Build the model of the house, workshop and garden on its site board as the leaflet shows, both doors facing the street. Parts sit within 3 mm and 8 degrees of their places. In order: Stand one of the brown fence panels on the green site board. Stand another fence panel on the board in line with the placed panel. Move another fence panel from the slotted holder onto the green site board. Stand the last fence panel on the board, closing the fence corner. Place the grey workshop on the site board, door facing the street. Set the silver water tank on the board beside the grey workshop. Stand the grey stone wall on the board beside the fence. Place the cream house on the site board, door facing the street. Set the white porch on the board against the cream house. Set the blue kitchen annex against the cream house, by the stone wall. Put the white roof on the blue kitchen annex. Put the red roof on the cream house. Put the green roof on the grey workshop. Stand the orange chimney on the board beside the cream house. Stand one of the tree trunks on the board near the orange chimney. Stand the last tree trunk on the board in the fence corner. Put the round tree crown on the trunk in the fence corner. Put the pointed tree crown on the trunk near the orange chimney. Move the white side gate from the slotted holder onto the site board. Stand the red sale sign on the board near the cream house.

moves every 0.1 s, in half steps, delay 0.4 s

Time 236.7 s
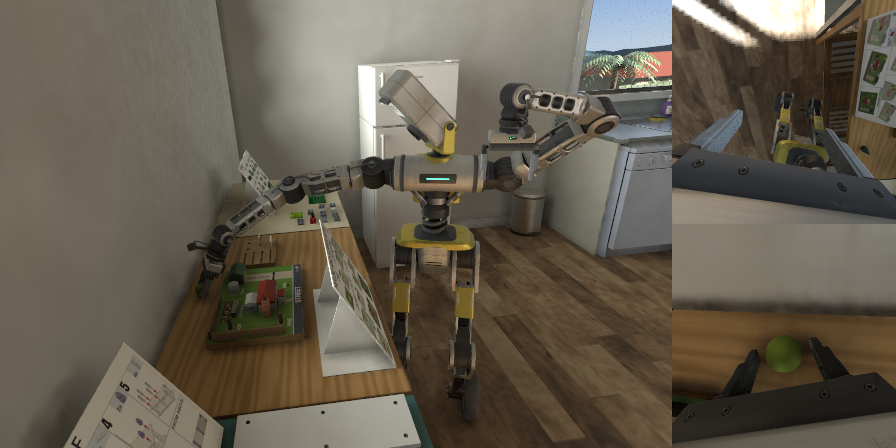C522 R375686554453586482463500593065e458611598 L616586514500600500403500524110e682550533

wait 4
R500486500
R501468496
R506450479500498500500
R514442454500494500500
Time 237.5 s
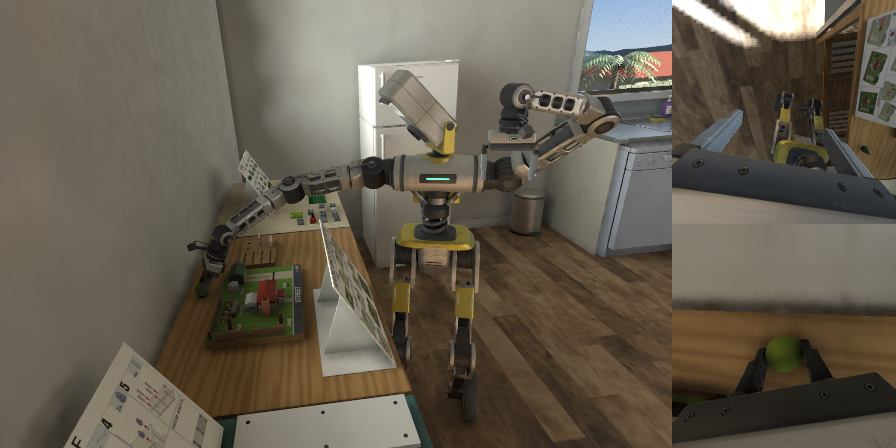C522 R375686554453586482463500593045e458611598 L616586514500600500403500524110e682550533

R524448431500492500500
R533462415500490500500
R541474406500490500500
R547480409500490500500
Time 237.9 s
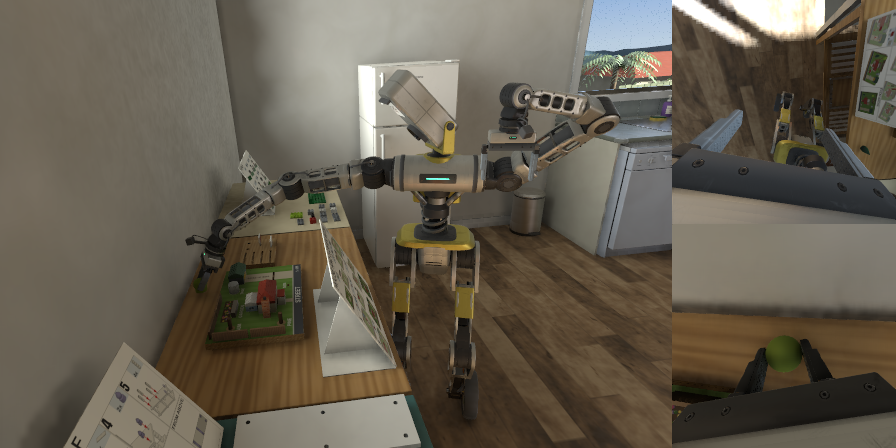C522 R376678551453586481462500593045e458608600 L615586514500600500403500524110e682550533

R553484410500488500500
R556486412500488500500
R560490415500490500500
R563492418498490500500
